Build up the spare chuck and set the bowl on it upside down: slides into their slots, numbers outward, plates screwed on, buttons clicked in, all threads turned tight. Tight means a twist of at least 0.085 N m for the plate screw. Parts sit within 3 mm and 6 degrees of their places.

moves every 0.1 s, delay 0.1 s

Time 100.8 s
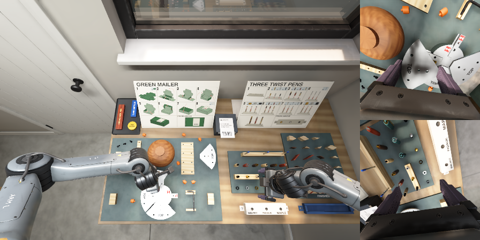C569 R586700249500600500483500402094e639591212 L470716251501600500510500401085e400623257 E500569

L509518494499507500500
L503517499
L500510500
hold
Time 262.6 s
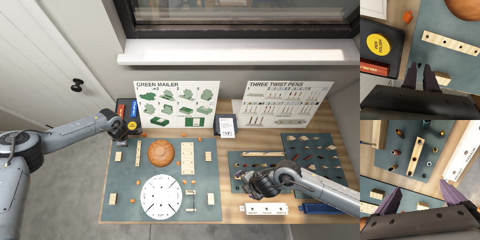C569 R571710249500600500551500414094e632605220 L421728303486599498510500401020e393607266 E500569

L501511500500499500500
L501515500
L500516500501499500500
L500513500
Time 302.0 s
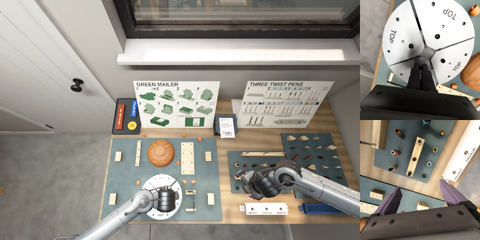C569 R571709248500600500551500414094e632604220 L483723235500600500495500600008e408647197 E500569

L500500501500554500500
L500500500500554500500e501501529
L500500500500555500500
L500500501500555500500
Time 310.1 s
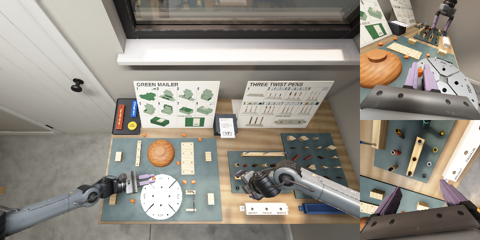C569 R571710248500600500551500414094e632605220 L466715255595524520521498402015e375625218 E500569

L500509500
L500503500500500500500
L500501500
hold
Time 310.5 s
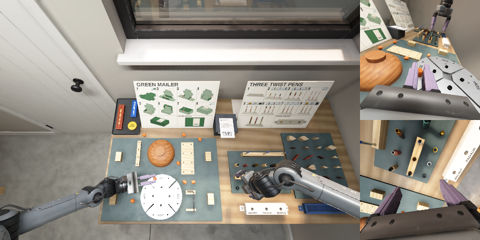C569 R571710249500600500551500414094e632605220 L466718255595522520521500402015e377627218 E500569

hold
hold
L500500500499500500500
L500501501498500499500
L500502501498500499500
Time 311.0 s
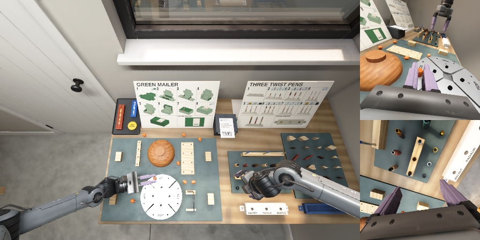C569 R571710248500600500551500414094e632605220 L466718256595522520521498402015e377627219 E500569

hold
L500502500
L500504500
L500505500
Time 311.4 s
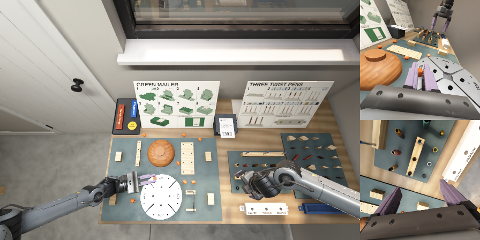C569 R571710249500600500551500414094e632605220 L466719256596521520521498402015e378628219 E500569

L500505500
L500506500
hold
hold
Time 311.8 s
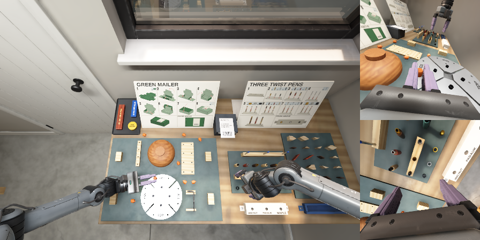C569 R571710249500600500551500414094e632605220 L466719256596521520521498402016e378629219 E500569

hold
L500503500500500501500
L500501500500500500511
hold
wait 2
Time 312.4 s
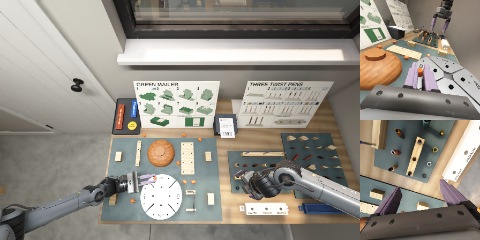C569 R571710248500600500551500414094e632605220 L466719256596520520520498402027e378629219 E500569

hold
hold
L500498500
L500492500
L499485500499500500500
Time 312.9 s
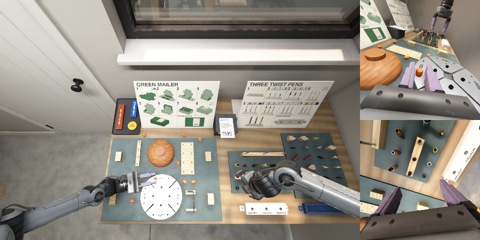C569 R571710249500600500551500414094e632605220 L466718256596521520521498402027e377628219 E500569

L497479498493498501500
L494477496484496503503
L490486492472494504500
L487497489463490506500
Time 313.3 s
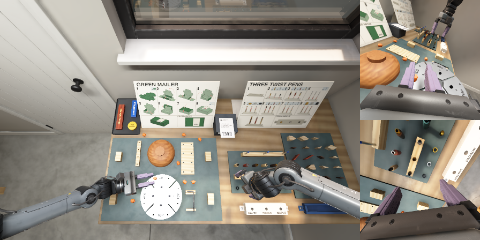C569 R571710249500600500551500414094e632604220 L464710254594529519527475407027e369619217 E500569

L486504486459487507500
L485507485458484507500
L485508487459482508500
L484507486460480509500
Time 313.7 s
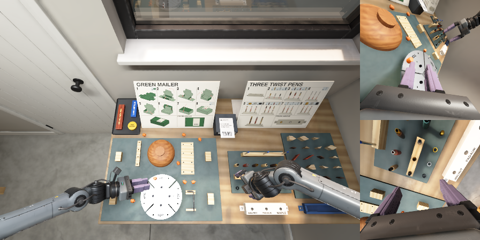C569 R571710248500600500551500414094e632605220 L457712248585550515550431447029e363612213 E500569

L484507486461477509500
L484507486462475510500
L484507487464473510500
L483507486465472511500
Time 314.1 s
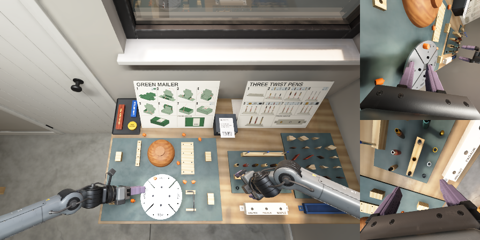C569 R571710249500600500551500414094e632605220 L450715242572569510568428513030e360607210 E500569

L483507485467470512500
L484506487469468512500
L483506486471467513500e497495501
L483506486473466514500
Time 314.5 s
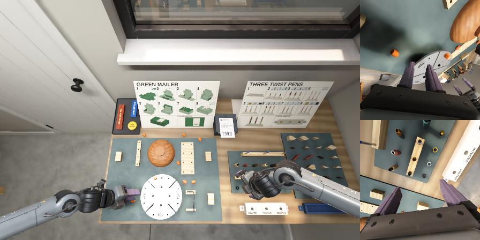C569 R571710248500600500551500414094e632605220 L443718235554584503557461572030e358605209 E500569

L484505487476465514500
L485506487479467513500
L488511490485474510500
L493517494490482507500
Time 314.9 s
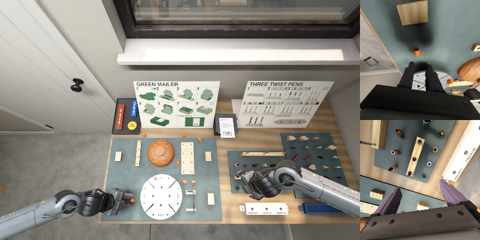C569 R571709249500600500551500414094e632604220 L436721230537593498520495598030e359605209 E500569

L497519496494491504500
L498517499
L499510500
L500503500500500500500
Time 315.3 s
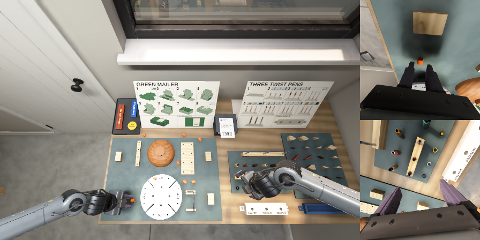C569 R571709248500600500551500414094e632604220 L435728229534594495512500599030e361610209 E500569

hold
L500500500
L500501500
L499505500
L498510500501500500500
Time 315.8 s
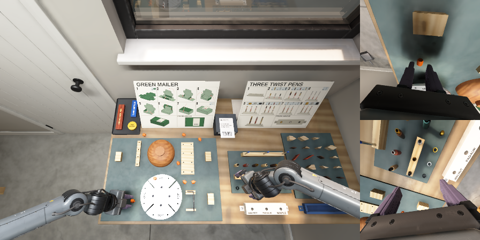C569 R571709249500600500551500414094e632604220 L435729229534594496512500599030e362610209 E500569

L498514499
L499515499
L500512501
L500508501500500500470
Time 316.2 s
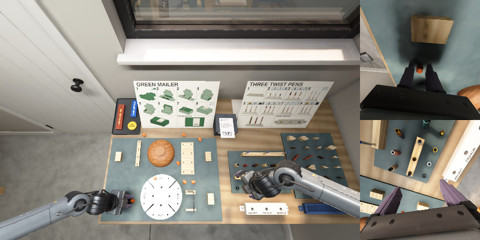C569 R571709249500600500551500414094e632604220 L434735229534594496512500599030e364614208 E500569

hold
hold
hold
hold
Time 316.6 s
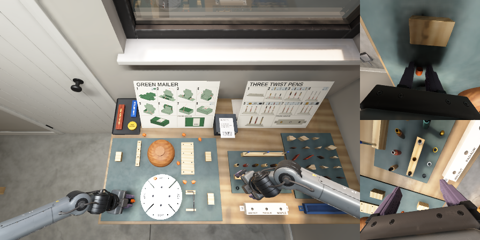C569 R571709249500600500551500414094e632604220 L434735229534594496512500599021e364614208 E500569

L500501500
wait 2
L500500500
L500494501
L501484501501502500500
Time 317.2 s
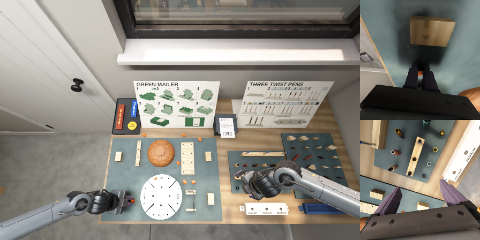C569 R571709248500600500551500414094e632604220 L434735229534594496512500599016e364614208 E500569

L503473502506510497500
L505467504512519493500
L508473506519527491500
L511482508525533489500
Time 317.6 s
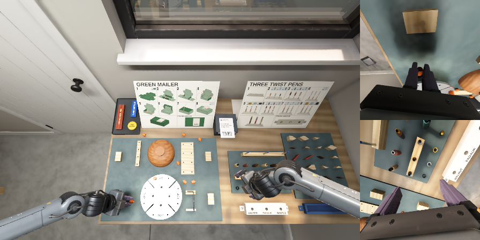C569 R571709249500600500551500414094e632604220 L436723231540592501531486594016e359605208 E500569

L513489509528535489500
L512493509531535491500
L512494509533534493500
L512494508534532494500
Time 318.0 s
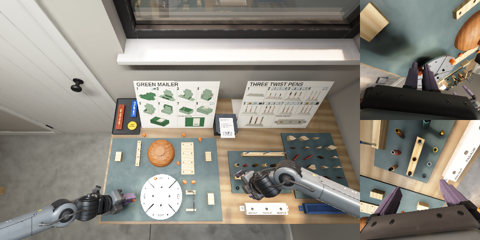C569 R571709249500600500551500414094e632604220 L441719234556581514566445551016e358603206 E500569

L512493509535531495500
L511493508537529496500
L511493509539527497500
L511493508540526499500
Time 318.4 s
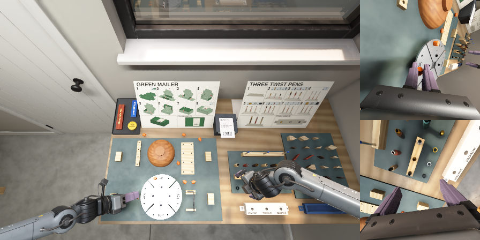C569 R571709249500600500551500414094e632604220 L446716238571566525571431483016e359606205 E500569

L511493509541524500500
L511493508541522500500e507512504
L511493508541519501500e508513505
L510494508539516502500
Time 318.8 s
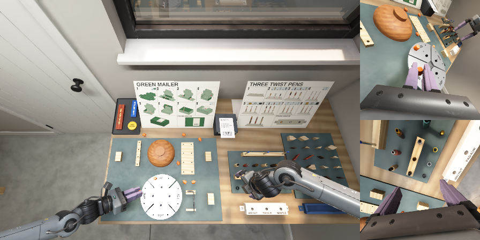C569 R571709248500600500551500414094e632604220 L451712242581548534554461425016e362611207 E500569

L507501505531512502500
L505509503522507502500
L503514502512503501500
L501516500504501500500
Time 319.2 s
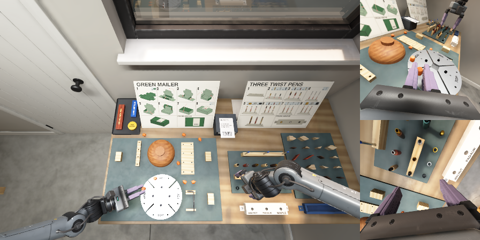C569 R571710249500600500551500414094e632605220 L454714244586535538542498409016e367618207 E500569

L500510500
L500503500500500500500
hold
hold
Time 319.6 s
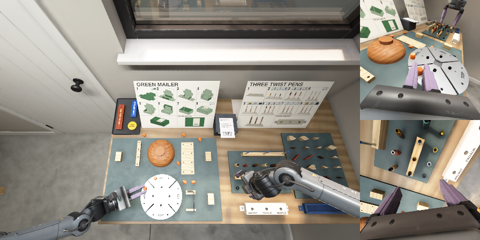C569 R571710249500600500551500414094e632604220 L454718244586534538541500409016e368620207 E500569

hold
L499501501499500499500
L498502501
L499502501499500499500
L500502500
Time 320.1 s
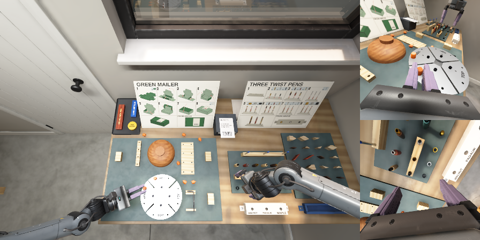C569 R571709249500600500551500414094e632604220 L454718244586533538541498409016e369621207 E500569

L500503500
L500504500
L500504500
L500505500
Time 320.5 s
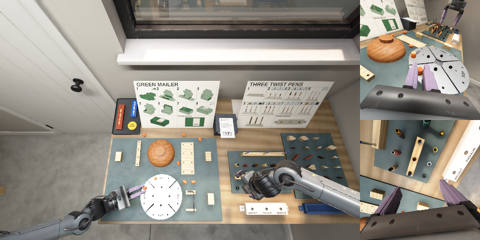C569 R571710249500600500551500414094e632604220 L454719244587533538541498409016e370621207 E500569

L500505500
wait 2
L500502500500500501500
L500501500500500500511
hold
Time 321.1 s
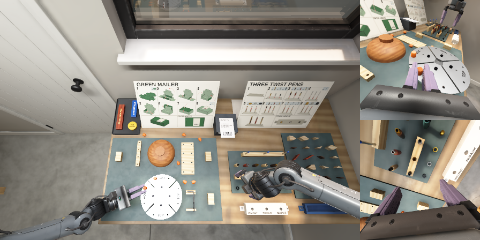C569 R571710248500600500551500414094e632605220 L454719244587532538541498409016e370622207 E500569

hold
hold
hold
hold
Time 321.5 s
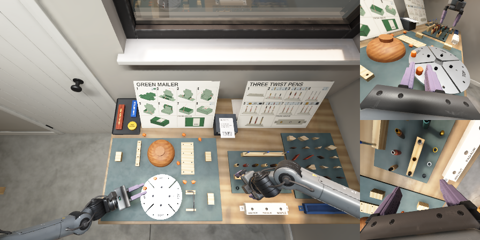C569 R571709248500600500551500414094e632604220 L454720244587532538541498409027e370622207 E500569

L500498500
L500492500
L500484500499500500500
L505477501493498500500
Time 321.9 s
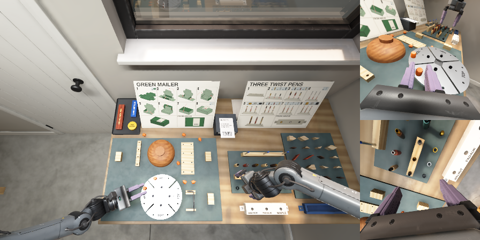C569 R571709249500600500551500414094e632604220 L454717244587532538541498409027e368619207 E500569

L511476502485495499503
L520485503474490497500
L527496503464486497500
L532503503459483497500
